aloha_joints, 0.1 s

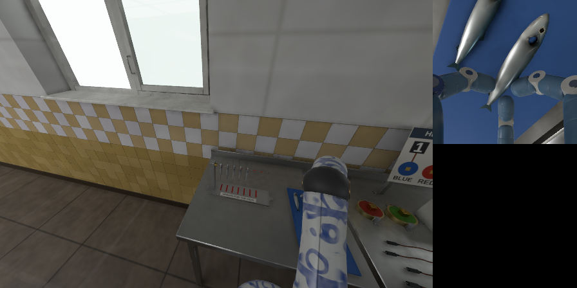R joints 1 47 -31 78 25 62 53, 582 -182 926, 0 0 -100, 4 -100 0, 17, tips 0 -20 132, 12 9 131, -12 9 131. Torso joints 533. Base. Camera 26 174 1578, 81 21 -54, 25 -97 0
[0.013, 0.818, -0.534, 1.360, 0.437, 1.081, 0.918, 0.12, 0.000, -0.020, 0.132, 0.012, 0.009, 0.131, -0.012, 0.009, 0.131, 0.533, 0.000, 0.000, 0.000]

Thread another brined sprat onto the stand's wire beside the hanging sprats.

[0.059, 0.807, -0.500, 1.332, 0.452, 1.132, 0.847, 0.02, 0.000, -0.016, 0.129, 0.011, 0.003, 0.129, -0.012, 0.005, 0.130, 0.533, 0.000, 0.000, 0.000]
